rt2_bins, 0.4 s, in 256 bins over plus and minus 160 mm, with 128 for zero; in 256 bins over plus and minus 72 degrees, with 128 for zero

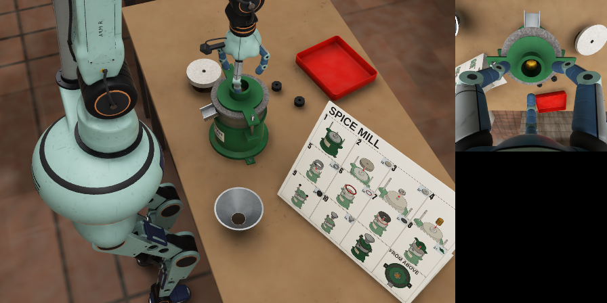R 297 -2 255, 0 0 -100, 50 86 0, 78, tips 0 -47 147, 40 23 146, -40 23 147. Base. Camera -63 -894 1275, 20 54 -82, 94 -34 0

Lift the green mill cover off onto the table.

0 127 127 99 128 128 128 116 128 128 128 128 128 128 128 128 128 128 128 128
